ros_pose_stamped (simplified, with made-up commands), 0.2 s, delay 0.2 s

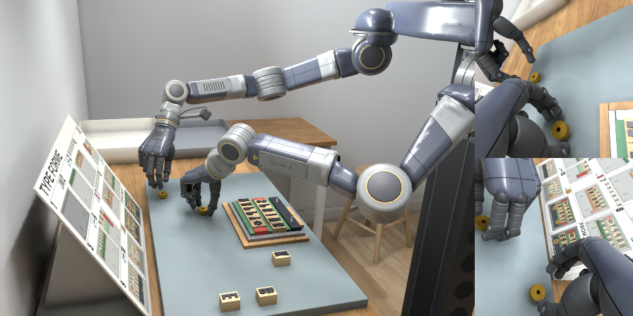R 669 -182 71, 4 6 -100, 51 86 7, 36, tips 15 22 124, 24 72 125, 6 73 126, -10 40 66, -22 39 60. L 582 -70 41, 4 -6 -100, -49 87 -7, 36, tips 15 -21 124, 24 -72 126, 7 -73 125, -10 -40 66, -22 -39 60. Base. Camera 756 858 518, -25 -90 -35, -97 26 3
right_pose: {position: {x: 0.6690, y: -0.1818, z: 0.0708}, orientation: {x: 0.263, y: 0.964, z: 0.032, w: 0.012}}
right_gripper: {position: 0.0359}
right_thumb: {thumb_x: 0.0147, thumb_y: 0.0217, thumb_z: 0.1243}
right_index: {index_x: 0.0236, index_y: 0.0724, index_z: 0.1252}
right_middle: {middle_x: 0.0065, middle_y: 0.0727, middle_z: 0.1255}
right_ring: {ring_x: -0.0100, ring_y: 0.0399, ring_z: 0.0663}
right_little: {little_x: -0.0216, little_y: 0.0386, little_z: 0.0600}
left_pose: {position: {x: 0.5817, y: -0.0697, z: 0.0409}, orientation: {x: -0.256, y: 0.966, z: -0.034, w: 0.010}}
left_gripper: {position: 0.0362}
left_thumb: {thumb_x: 0.0148, thumb_y: -0.0212, thumb_z: 0.1244}
left_index: {index_x: 0.0239, index_y: -0.0723, index_z: 0.1258}
left_middle: {middle_x: 0.0066, middle_y: -0.0725, middle_z: 0.1255}
left_ring: {ring_x: -0.0103, ring_y: -0.0403, ring_z: 0.0657}
left_little: {little_x: -0.0216, little_y: -0.0387, little_z: 0.0599}
base: {forward: 0.0000, left: 0.0000, turn_left: 0.000}

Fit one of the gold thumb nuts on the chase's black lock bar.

right_pose: {position: {x: 0.6690, y: -0.1820, z: 0.0710}, orientation: {x: 0.263, y: 0.964, z: 0.032, w: 0.012}}
right_gripper: {position: 0.0357}
right_thumb: {thumb_x: 0.0148, thumb_y: 0.0215, thumb_z: 0.1243}
right_index: {index_x: 0.0236, index_y: 0.0725, index_z: 0.1252}
right_ring: {ring_x: -0.0101, ring_y: 0.0398, ring_z: 0.0662}
right_little: {little_x: -0.0213, little_y: 0.0386, little_z: 0.0600}
left_pose: {position: {x: 0.5820, y: -0.0696, z: 0.0367}, orientation: {x: -0.256, y: 0.966, z: -0.034, w: 0.011}}
left_gripper: {position: 0.0348}
left_thumb: {thumb_x: 0.0148, thumb_y: -0.0231, thumb_z: 0.1244}
left_index: {index_x: 0.0239, index_y: -0.0693, index_z: 0.1258}
left_middle: {middle_x: 0.0066, middle_y: -0.0701, middle_z: 0.1255}
left_ring: {ring_x: -0.0103, ring_y: -0.0402, ring_z: 0.0656}
left_little: {little_x: -0.0213, little_y: -0.0386, little_z: 0.0600}
base: {forward: 0.0000, left: 0.0001, turn_left: 0.000}
